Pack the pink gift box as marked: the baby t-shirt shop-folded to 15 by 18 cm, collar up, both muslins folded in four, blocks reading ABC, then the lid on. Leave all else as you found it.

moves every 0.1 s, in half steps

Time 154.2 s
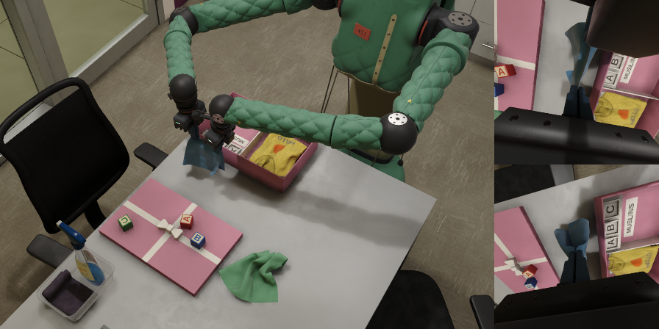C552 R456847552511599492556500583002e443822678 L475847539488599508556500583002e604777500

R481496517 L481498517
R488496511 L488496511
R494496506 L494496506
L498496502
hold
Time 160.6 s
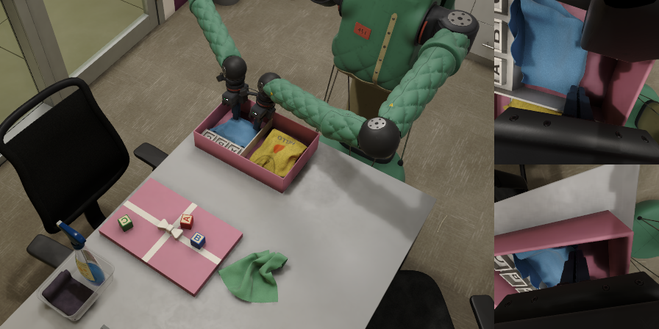C552 R491883608503598480557515581002e452809738 L510883596480598496555515582002e596789505

R508504510e502506502 L508504510
R504502506e500500498 L506502506
Re500502496 L504500504
hold
hold
hold
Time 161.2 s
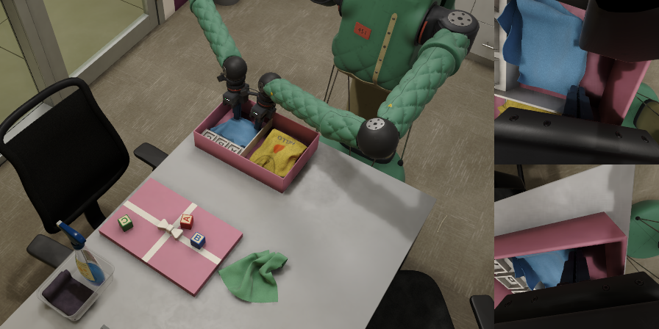C552 R491884609504598480557514581002e452809738 L510884597481598496555514583002e595790505

R504498504502500500500 L504496502502500500500
L504498504
R506498506502500500500 L504498506502500500500
R508498510504500498500 L506498508504500498500
R509498512506500498500 L508498510504500498500
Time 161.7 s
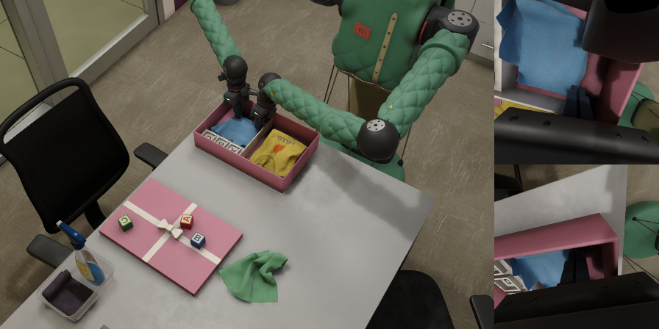C552 R492884611505598483557511581002e452809738 L511884598482598498555511583002e595791505

R507498512506500498500 L506500510504502498500
R506500510504500498500 L506500510504502498500
R506500510504500498500 L506498510504500498500
R506498508 L506498508504500498500
R506498506502500498500 L504498506
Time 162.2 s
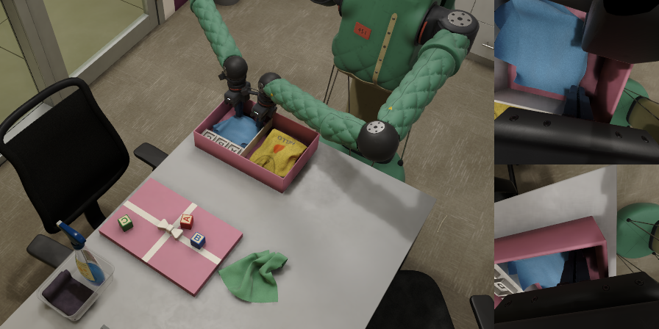C552 R494885613507599486557508582002e452809739 L512884600484599502556507583002e596793505

L504498502
hold
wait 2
R502496500500500502515 L502498502500500500515
hold
hold
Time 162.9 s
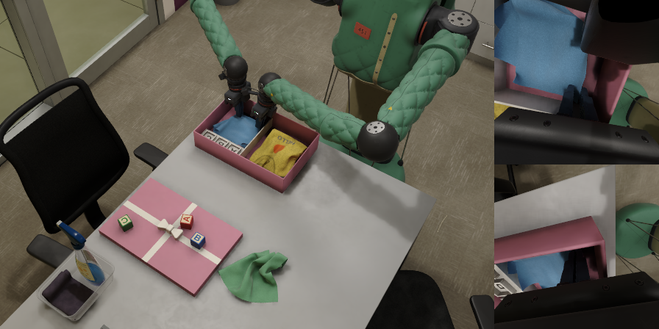C552 R494885613507599486557507582004e452809739 L512885601485599502556507583017e595793505

hold
hold
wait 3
R502494502 L504492500
R502488502 L504486500
R500478504 L506478500
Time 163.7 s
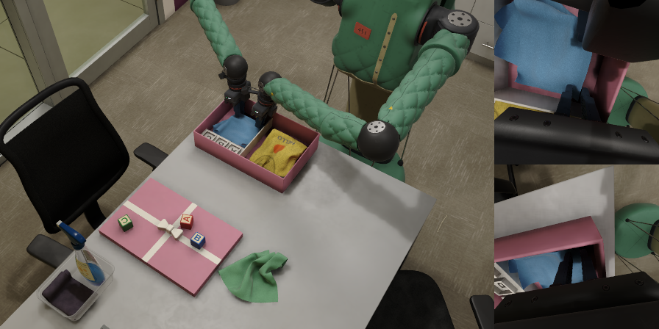C552 R494883614507599487557507582017e452809739 L512883601485599502556507583017e596792505

R500468504 L506470500
R500458504 L508460500
R498452502502498500500 L506452498
R496448500504498498500 L504448494502500498500
R496448496506500498500 L504450494504500494500
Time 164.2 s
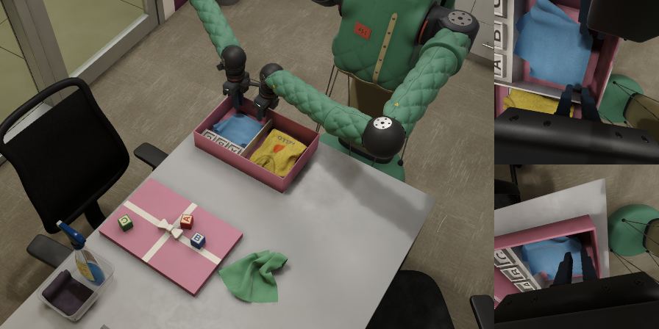C552 R492872614508599488557505582017e452804740 L514872600486599503556506583017e598787503

R494448492506500500500 L500448490504500492500
R492452490508498500500 L499450486502500492500e504474498
R491458486508498502500e489512471 L501454478500500494500e508472500
R491462482506498504503e488512469 L501458470500500494503e514478495
R491466480504496504500 L504460464500500494500
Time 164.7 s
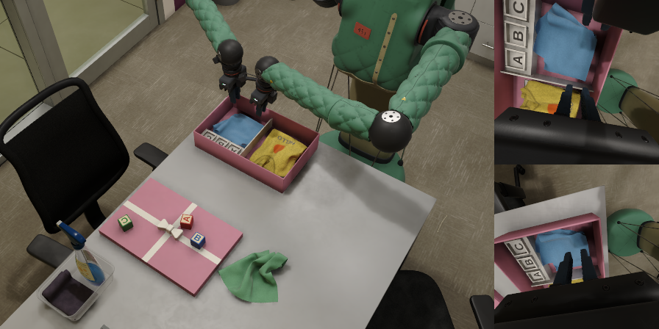C552 R489860611507600495555501583019e450806734 L513860593492600504556501583017e601778502

R493474480504496504505 L508470462498500496504
R491478480502496504500 L508472458498498496500
R493482480502494502500 L510476455498498496500
R493482480502494502500 L510480455498500496500
R495484480502494504505 L510482453498498496505
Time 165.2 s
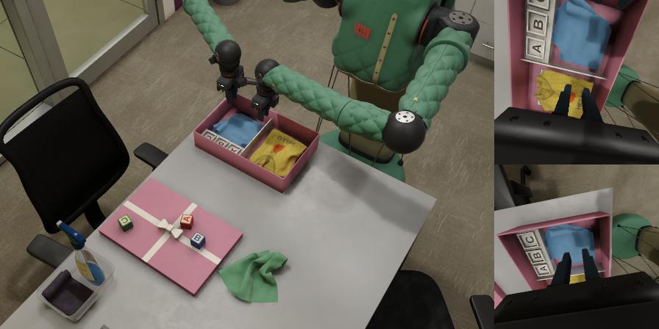C552 R487855605505600497551500586027e448810727 L515854581496600502555500583026e608774498

R495488480502492504500 L512484451
R495490480502492504500 L512486453498498498503
R495490480502494504500 L512488451e524496489
R495492480502494502505 L512490453498500498500e524494489
R497494480500494502500 L512492451e522498491
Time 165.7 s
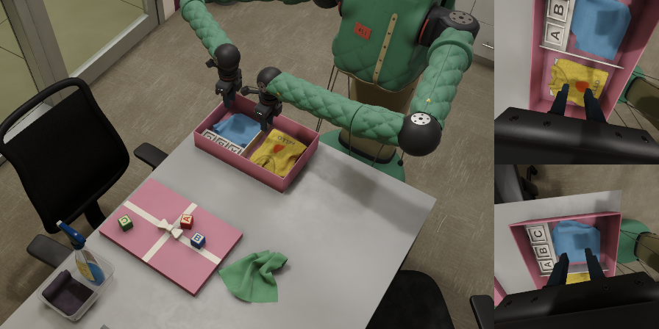C552 R485854599502600499545499589032e446814719 L517851568498600501554500584029e617771493

R497494482500494504500 L512494455500498498504
R497494484502494504500 L512494461500498498500
R499496486502496502500 L509496470498498498500
R500498492500496500500 L507498480
R500496496500498500503 L505498488
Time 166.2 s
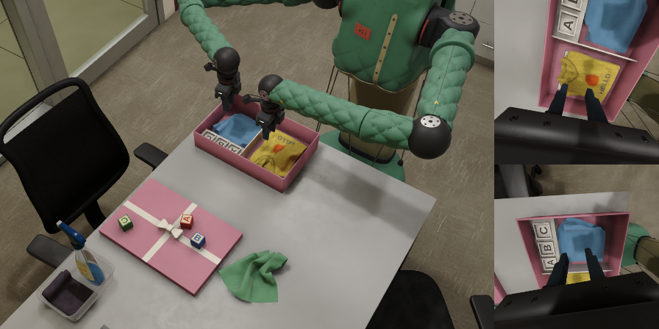C552 R483853595501600500541499591032e445816714 L519851559500600500553500585033e623771491

hold
hold
hold
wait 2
R504498500e500518490 L506496494
Re500518490 L509496488
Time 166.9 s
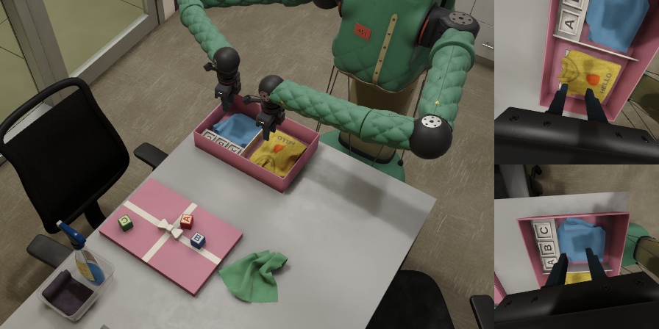C552 R484853595501600500541499591035e445817713 L520851558500600500553500585033e624771491

R506496498 L519494475500502500500
R506494496498502502500 L526492463
R508498496500504502500 L536494450500502500500
R510498494500504500500 L539492442
R510500494500504500500 L543492436500502500500e557498483
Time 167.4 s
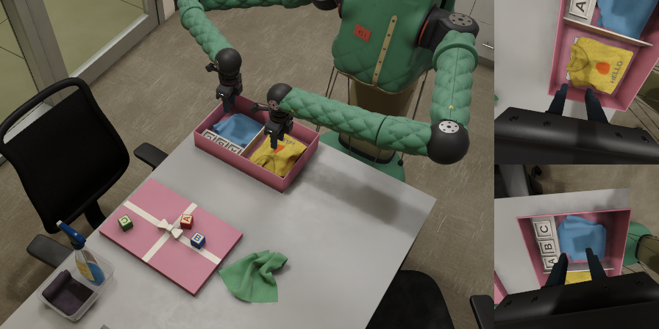C552 R485853594500600500543500590035e445819711 L527850547500600500554500584033e635772486

R510500494500504502497 L545492432
R510500494500504502500 L545492436500502500500
R512500493500504500500 L545492436
R512502493500504500500 L547494434500502500500
R512502491498504500500 L547494436e556504491
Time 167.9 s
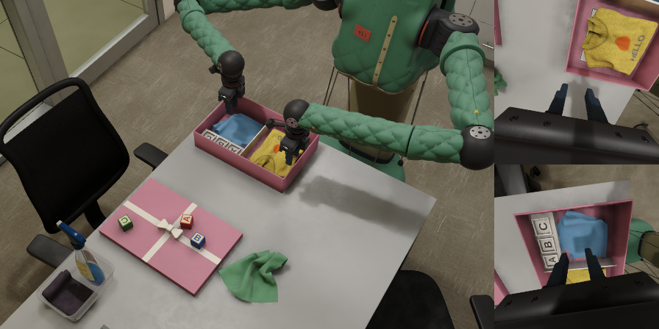C552 R487855592500600500546500589032e445821708 L539848528500600500556500583033e655772482

R512502491 L549496438e556500493
R512502493500504500500 L549494438
R512502493 L551498438
R514502491500504500500 L551498438
R516506491 L551498438e550506500
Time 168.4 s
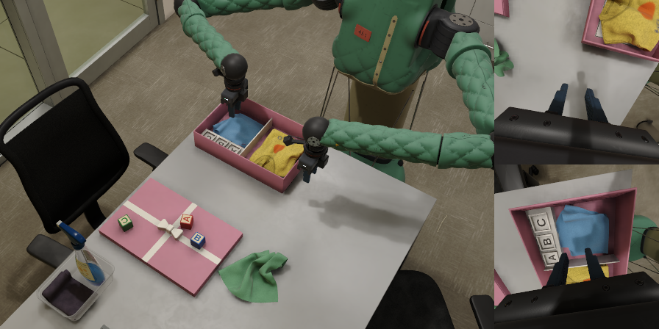C552 R490856590500600500550500587032e445823705 L552848511500600501556500583033e673773481

R518508491500504500500 L551498436
R518510489 L551500440
R518512489500504502500 L553502439
R518514489500504502500 L553502439e546508504
R520516489500504500500 L553502439e544502506
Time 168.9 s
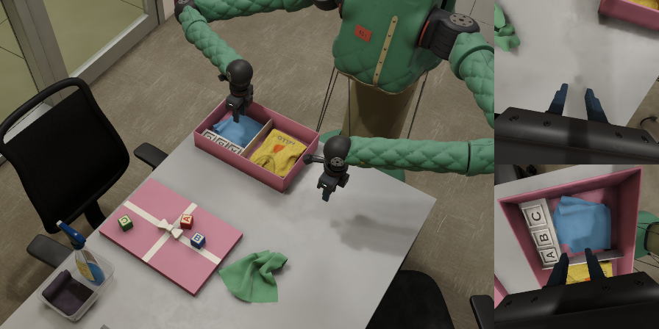C552 R494860586499600500553500585032e445827700 L565849494500600501556500583033e690774482

R520518489500504500500e503518476 L553502439
R518518489500504500500 L553502441
R516520489 L555500439
R516526491500502500500 L555502441
R514526491 L555500441
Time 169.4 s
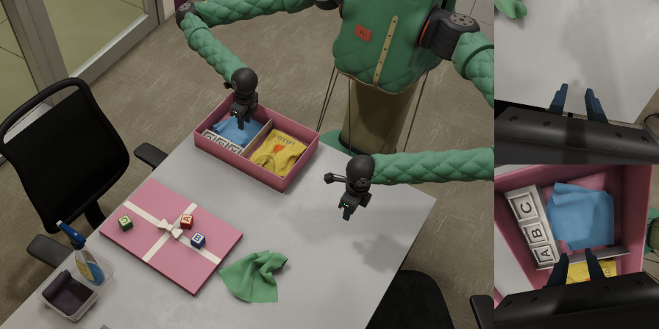C552 R498866583500600500555500583032e446831696 L580850477500600501556500583033e705775484

R512526493500502500500 L555500443
R508528496 L555500443e532506508
R504532498498502500500 L555498443
R502538502 L555496445
R502544502 L554498451
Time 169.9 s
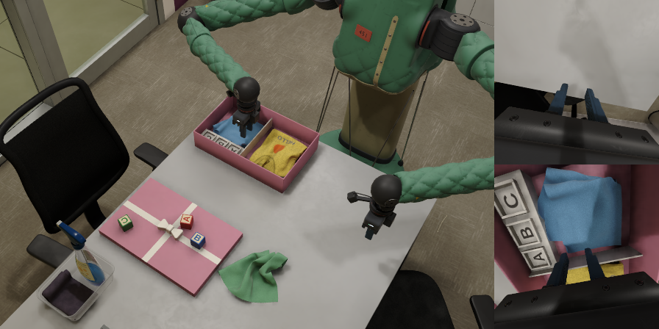C552 R500876582500600500556500583032e448836696 L595850461500600501556500583033e718777488

R500546502 L548498458
R500538500 L536498466e510502504
R500528502 L527496477498502498500e504496502
R500516502 L515496487
hold
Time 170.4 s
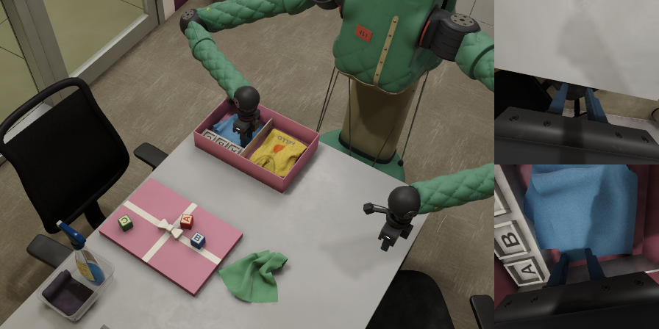C552 R500885582500600500556500583032e449839697 L604851452500600500557500582033e724777490

R500500502
L500496502
hold
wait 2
R498498502 L498496504
R498498504
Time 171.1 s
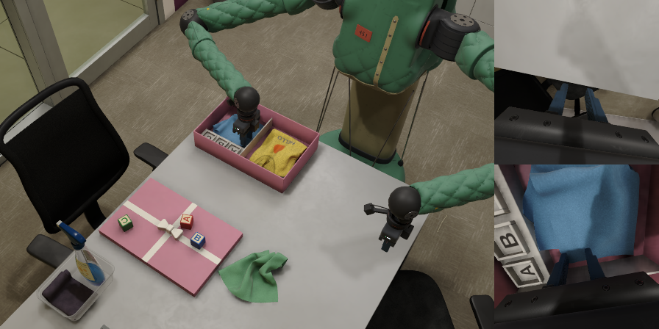C552 R500886582500600500556501583032e449839697 L604850452500600500557500582033e724777490

hold
R500498502
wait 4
R500500502
R500504502
R500504502
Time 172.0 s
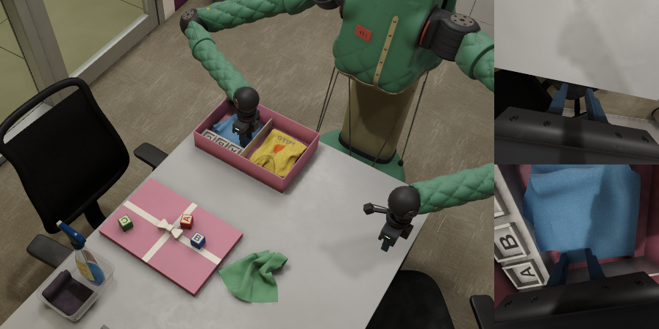C552 R499886582500600499556501583032e449839698 L604850452500600500557500582033e724777490

R500502502
R500502502
R502504502
R502504502
hold
R500502502500500500500
hold
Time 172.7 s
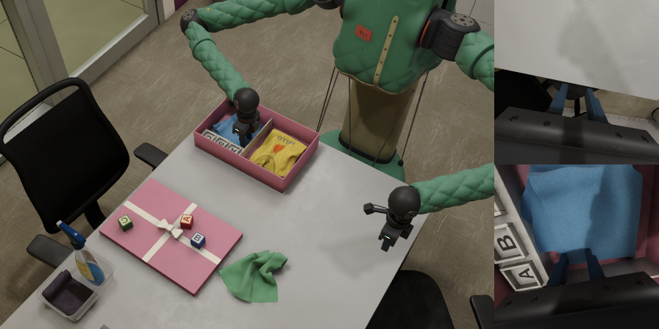C552 R499887582500600500556500583032e449840698 L604851452500600500557500582033e724777490

hold
R500504502
hold
R500502502500500500494
hold
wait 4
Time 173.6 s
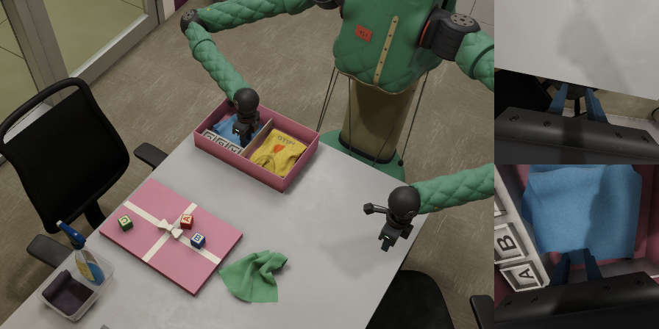C552 R499887582500600500556500583026e449840697 L604850452500600500557500582033e724777490

R500504502498500500495
hold
hold
R500502502
R500502502500500500494
hold
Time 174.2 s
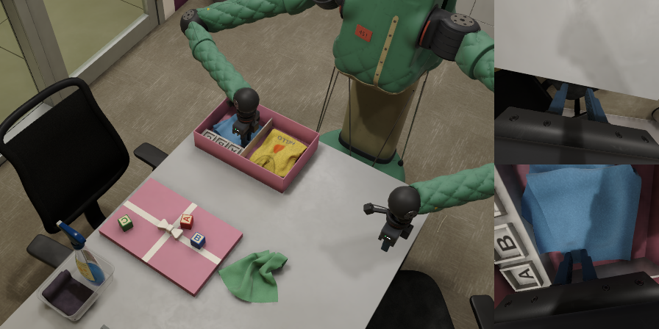C552 R499887582500600500556500583017e449840698 L604851452500600500557500582033e724777490

hold
R500504502
R500504502498500500495
hold
R500502502
hold
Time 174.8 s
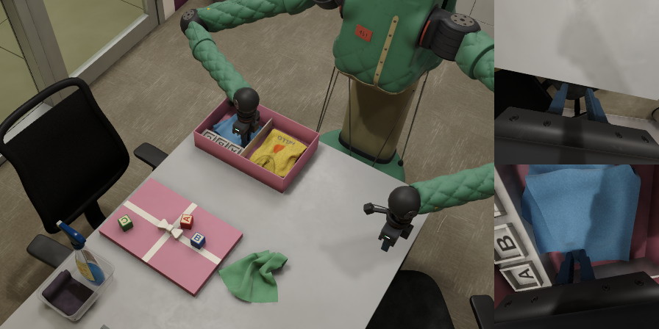C552 R500887582500600500556500583012e449840698 L604850452500600500557500582033e724777490

R500504500500500500494
R500502502500500500494
R500502502
R500504502500500500495
hold
R500502502
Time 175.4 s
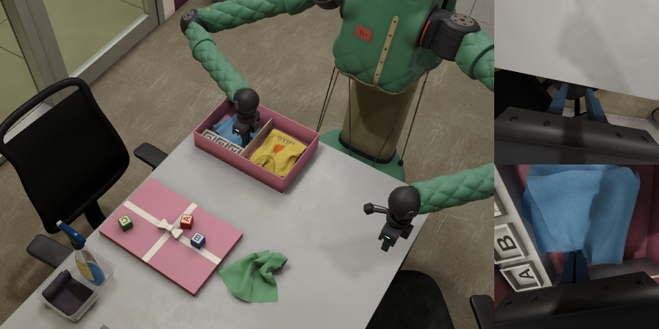C552 R499887582500600500556500583002e449840697 L604850452500600500557500582033e724777490

hold
hold
R502504502
hold
hold
R500502502
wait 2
R500496502
R500492502
R500484504
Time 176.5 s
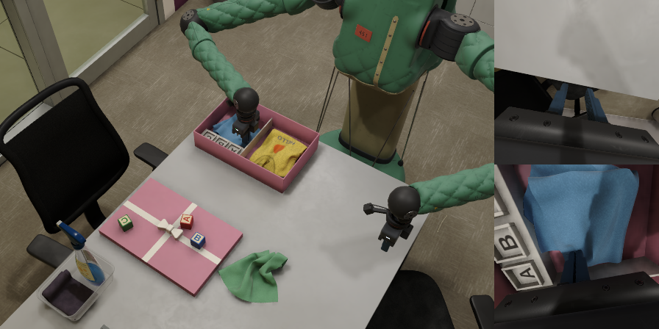C552 R499886582500600500556500583002e449840697 L604851452500600500557500582033e724777490

R500472504
R498460504
R496450504
R492440504
R490438504500498500500
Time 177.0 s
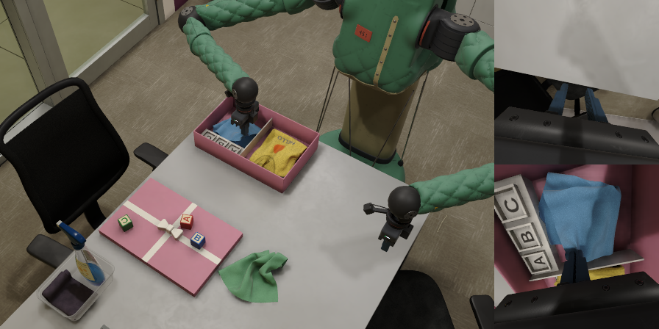C552 R498874583500600500556500583002e448836697 L604850452500600500557500582033e724777490

R486436503500494500500
R482434499500492500500
R478436495500488500500
R474434491500486500500
R473436489500484500500
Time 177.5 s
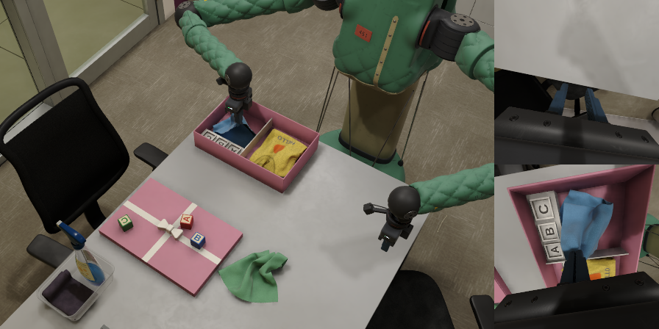C552 R492856581500600500547500588002e445829695 L604850452500600500557500582033e724777490

R473438485500484500500e489472476
R473438483500482500500e485452477
R475438481500482500500e485450475
R479440479498482500500e487448473
R481438477498482500500e488450469
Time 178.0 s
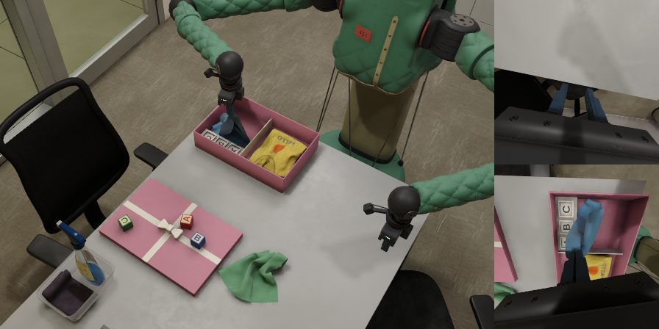C552 R485840576500600500532500595002e441816691 L604851452500600500557500582033e724778490

R481438475500484500500e488444469 L500496502
R481440471500482500500e492454460
R481440469500482502500e494460456
R483442469500482502500e494458460
R480442465498482500500e496452460
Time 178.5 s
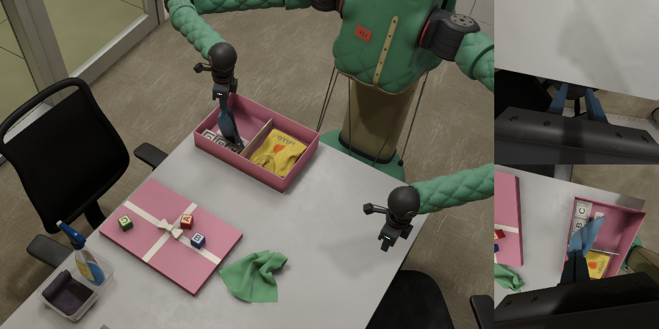C552 R480824567499600500515500599002e439802683 L604850452500600500557500582033e724777490

R480444465498482500500e496448464
R480446465500482500500e500458454
R480444463500480500500e500458454 Le488500495
R482446461498480500500e500454456
R482446461498478500500e504448458
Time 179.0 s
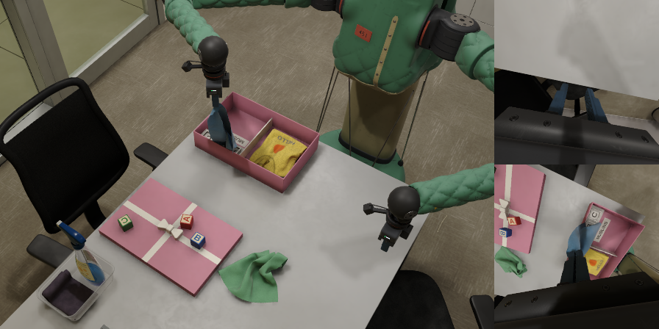C552 R474810556500600500497500600002e439788674 L604851452500600500557500582033e724777490

R482448461500476502500e506446454
R482448461500474502500e506462454
R484452457500472500500e508470450
R488456457500470500500e510456453
R498460454498468500500e512466447
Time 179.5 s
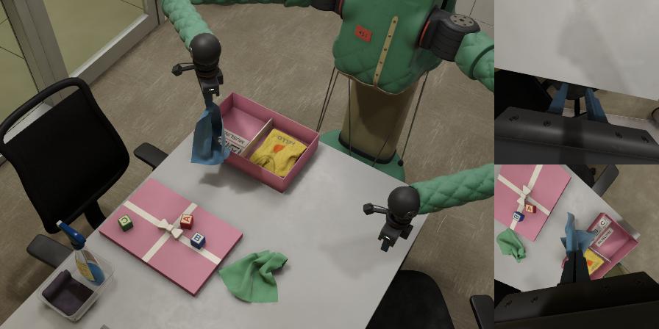C552 R470798544500600500470500595002e440775664 L604851452500600500557500582033e724777490

R508462452498468500500e513476439
R520472449500470502500e517464437
R528472447500470502500e521456435
R532474448500472500500
R534478450498474500500
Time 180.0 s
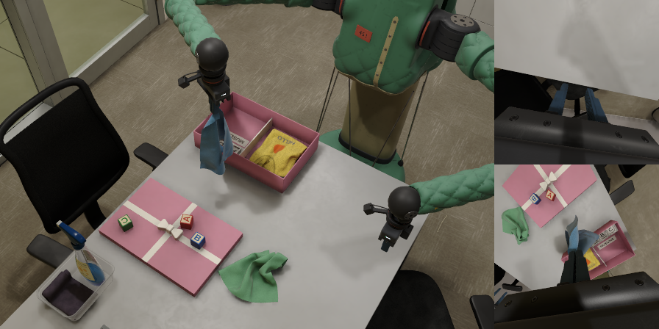C552 R477791529499600500445499583002e445765650 L604851452500600500557500582033e724777490

R540480448498474500500
R540482452500474500500
R542484452500476500500e527484433
R542486454498478500500e529466443
R544486454498478500500e531470440
